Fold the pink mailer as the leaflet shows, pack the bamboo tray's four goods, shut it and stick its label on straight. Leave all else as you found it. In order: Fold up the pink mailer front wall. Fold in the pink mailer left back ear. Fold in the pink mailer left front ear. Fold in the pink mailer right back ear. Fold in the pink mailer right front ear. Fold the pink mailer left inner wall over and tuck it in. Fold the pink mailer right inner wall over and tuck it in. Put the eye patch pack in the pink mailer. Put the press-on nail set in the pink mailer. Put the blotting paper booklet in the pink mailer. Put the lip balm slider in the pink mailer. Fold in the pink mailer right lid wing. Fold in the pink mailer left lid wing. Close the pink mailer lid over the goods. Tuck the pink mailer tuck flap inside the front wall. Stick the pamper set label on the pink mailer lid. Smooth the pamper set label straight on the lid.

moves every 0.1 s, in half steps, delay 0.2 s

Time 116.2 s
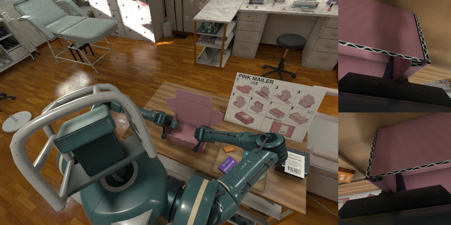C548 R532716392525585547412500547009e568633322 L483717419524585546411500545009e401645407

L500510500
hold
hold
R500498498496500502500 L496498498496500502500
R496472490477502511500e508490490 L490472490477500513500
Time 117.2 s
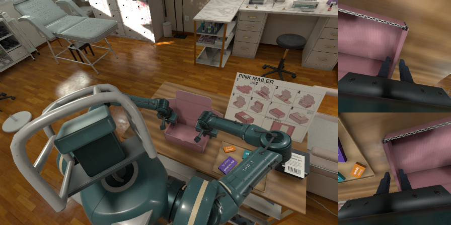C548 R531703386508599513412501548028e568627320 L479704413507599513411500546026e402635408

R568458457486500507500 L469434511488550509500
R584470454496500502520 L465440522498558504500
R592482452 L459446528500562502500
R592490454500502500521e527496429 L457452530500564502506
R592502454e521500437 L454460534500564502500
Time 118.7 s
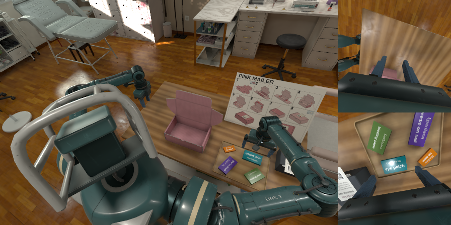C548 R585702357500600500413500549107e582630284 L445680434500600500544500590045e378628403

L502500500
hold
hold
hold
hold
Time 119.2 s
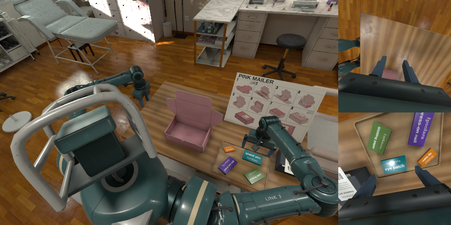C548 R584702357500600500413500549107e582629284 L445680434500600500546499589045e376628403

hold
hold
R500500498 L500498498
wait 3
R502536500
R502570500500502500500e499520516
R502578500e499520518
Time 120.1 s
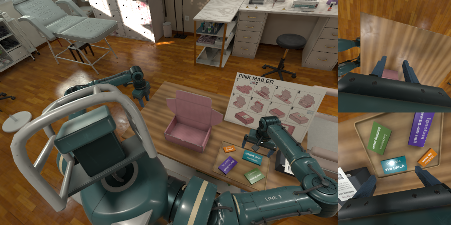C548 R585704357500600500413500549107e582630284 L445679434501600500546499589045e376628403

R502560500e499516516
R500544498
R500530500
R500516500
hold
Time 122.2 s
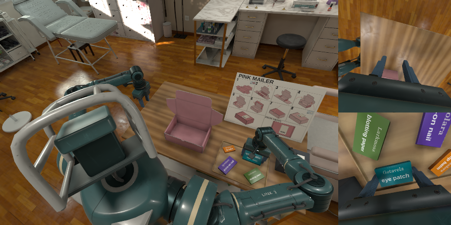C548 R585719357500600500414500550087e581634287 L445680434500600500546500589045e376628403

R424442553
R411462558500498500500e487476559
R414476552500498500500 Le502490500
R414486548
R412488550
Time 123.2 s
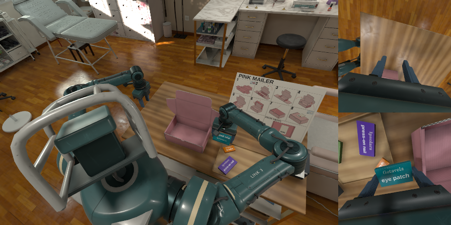C548 R546702380500600500413500549087e573628313 L445679434500600500546499589045e376627403

R401490556500498500500e443494569
R403490554e439500565
R403490554502498502500e431502567
R403492554
R410498552
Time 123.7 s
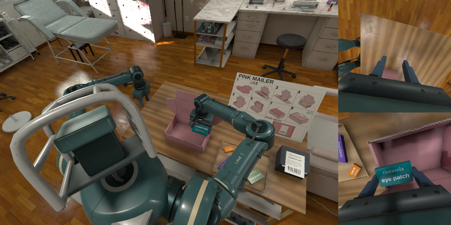C548 R520699394500600500412501548087e558627333 L445680434500600500546500589045e376627403

R428524541500498500500
R453552528
R477582513e467542519
R494596504
R500576500502500500500
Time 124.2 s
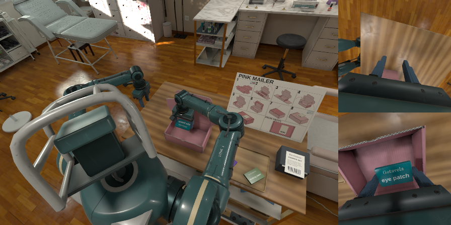C548 R498705406500600499412500547087e538635346 L445679434500600500546499589045e376627403

R502544498
R502518500
hold
R500500500
hold
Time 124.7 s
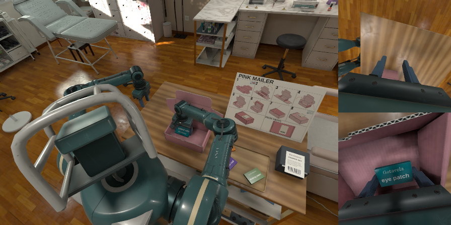C548 R498720407500600500412500547087e537641347 L445679434501600500546499589045e376627403

R500500500500500500511
hold
hold
hold
R500492500
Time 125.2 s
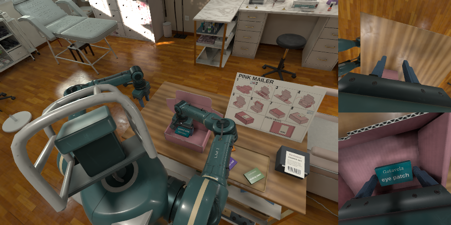C548 R498720407500600500412500547098e537641347 L445679434501600500546499589045e376627403

R500450500
R502408498
R510398490500502500500e525438489 Le500498500
R521416477500504500494e535440480
R546452452498510500500
R565486427498516500492
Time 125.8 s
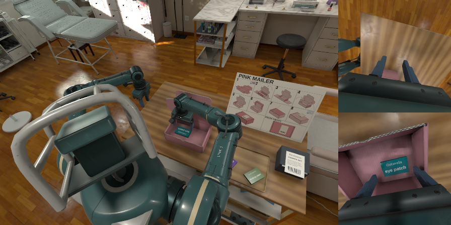C548 R498704406500600501412500547098e540632345 L445680434501600500546500589045e376627403

R578504415498518500500
R580508414500516500495 L500500500
R578508411500516500500e576486415
R578508411498518500496
R578508411498518500500
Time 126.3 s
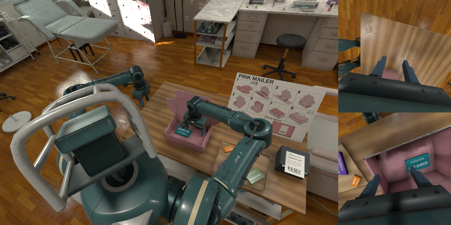C548 R515699388500600501419499558082e561626330 L445680434501600500546500589045e376627403

R580508414498518500495
R580508412498518500500
R580508414498518500495e539502392
R578508413498516500500e531502387
R572506419500516500500e521508391
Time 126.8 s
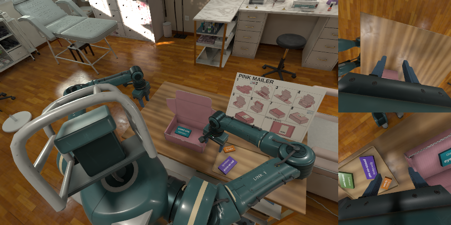C548 R539701362500600500430499572069e579626298 L445680434501600500546499589045e376627403

R544504448e509506432
R517502481
hold
hold
hold
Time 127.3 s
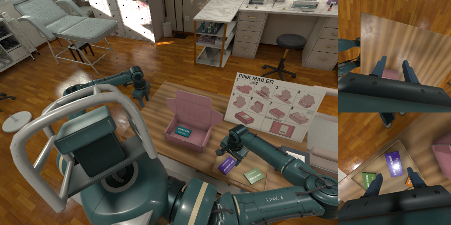C548 R551702348499600501437499578068e582627282 L445679434501600500546499589045e376627403

hold
hold
R500536502498502500500
R500568502
R500574500
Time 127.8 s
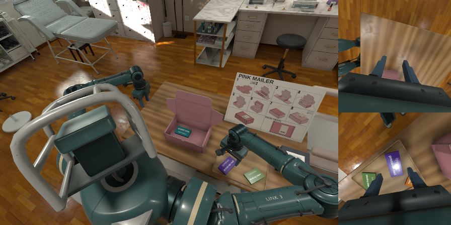C548 R551705349500600500437500578068e582627284 L445679434501600500546499589045e376627403

R500560500500500498500
R500544498
R500530500
R500514500
hold
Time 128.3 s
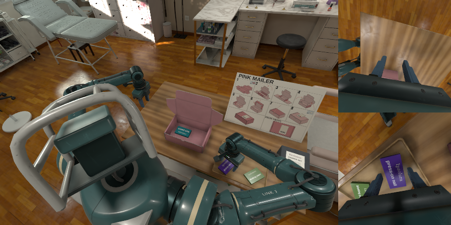C548 R551719349500600499438501578068e581633288 L445680434501600500546499589045e376627403

hold
R500500500500500500473
hold
hold
hold
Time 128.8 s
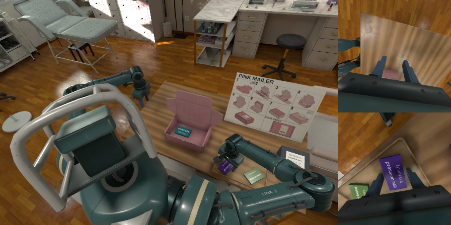C548 R551720349500600499438501578058e581634288 L445680434501600500546499589045e376627403

hold
hold
hold
R500500500500500500490
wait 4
R496466506e500480500 Le500500500
R489434516500498500500
R474426539500490500500
R459438560500484500500
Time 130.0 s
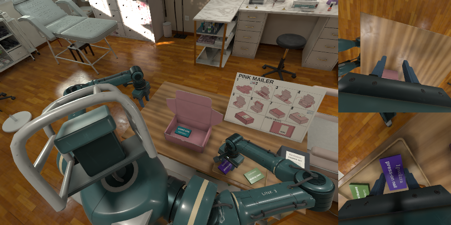C548 R551717349500600499438501578049e581632288 L445680434500600500546500589045e376627403

R451446574500480500500
R448450576500480500500e474474579
R446458578500480500500e466474585
R444468580500480502500
R442482583500480502500
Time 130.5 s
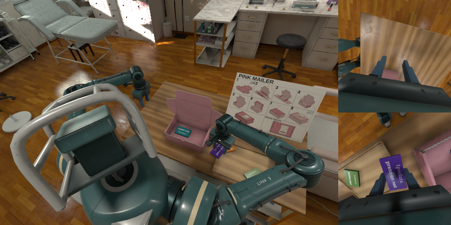C548 R539699366501600499426501567049e575624307 L445680434500600500546499589045e376627403

R440494585502480500500
R440504585502480500500
R442516579502480500500
R457542560502486500500e449526560
R474568539502492500500e464534538
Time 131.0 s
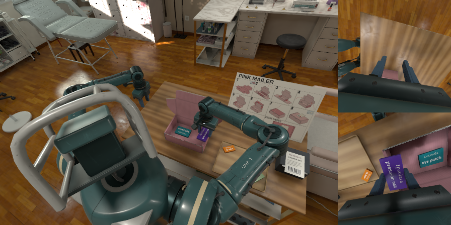C548 R523697388500600499415501552049e561626329 L445680434500600500546499589045e376627403

R491588518e479546523
R500594504e487550513 Le500498500
R502572498
R500544498
R500518500
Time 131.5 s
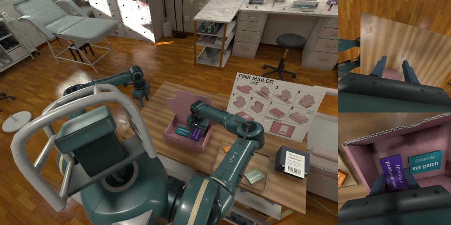C548 R518716396500600499412500548049e555637336 L445680434500600500546499589045e376627403

hold
R502500500
hold
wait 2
R500500500500500500511
hold
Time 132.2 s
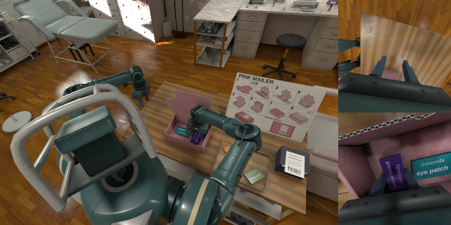C548 R518720396500600500412500548049e554638336 L445680434501600500546499589045e376627403

hold
hold
R500474500
R500430500
R504402496
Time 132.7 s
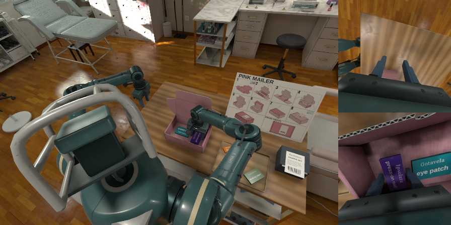C548 R518720395500600500412500548060e554638336 L445680434501600500546499589045e376627403

R513404489498502500500e517444483
R529432471498508500500
R552468446500518500500
R569494425500524500503
R578502419498526500500
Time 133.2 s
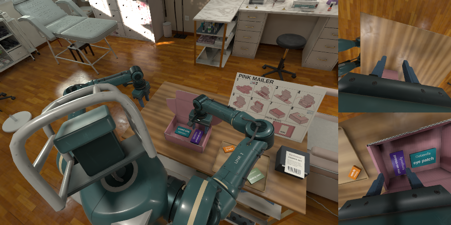C548 R522699391500600500414500551060e559626331 L445680434501600500546499589045e376627403

R578504419498526500500e554494410
R578506419498526500500e546490408
R578506417500524500500
R578506417500524500500
R578504417498526500508
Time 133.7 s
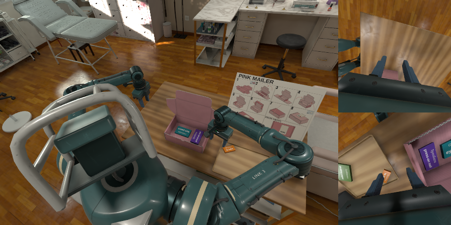C548 R545700368500600500430500572063e577625303 L445680434501600500546500589045e376627403

R578506419498526498500
R578506419498526498500
R578506417498526500500e505510398
R580504418500524500500e497510400 Le502508502
R578504419500524500500
